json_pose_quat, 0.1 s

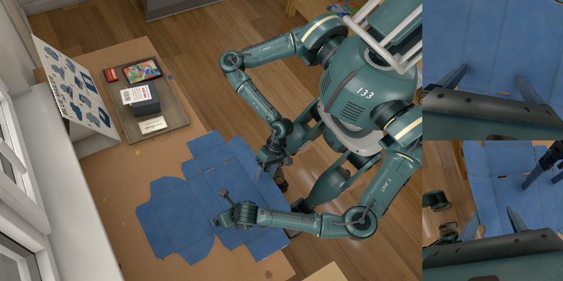R 371 36 52, 33 31 -89, 94 0 35, 62. L 554 88 18, 0 -37 -93, -100 0 0, 109. Base. Camera 865 383 1156, -30 -44 -85, -88 48 6
{"right": {"position": [0.371, 0.036, 0.052], "rotation": [0.016, 0.669, 0.706, 0.232], "gripper": 0.062}, "left": {"position": [0.554, 0.088, 0.018], "rotation": [0.134, 0.694, -0.694, 0.136], "gripper": 0.109}, "base": [0.000, 0.000, 0.000]}

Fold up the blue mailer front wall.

{"right": {"position": [0.404, 0.036, 0.069], "rotation": [-0.021, 0.681, 0.704, 0.201], "gripper": 0.060}, "left": {"position": [0.551, 0.087, 0.007], "rotation": [0.132, 0.694, -0.695, 0.134], "gripper": 0.110}}
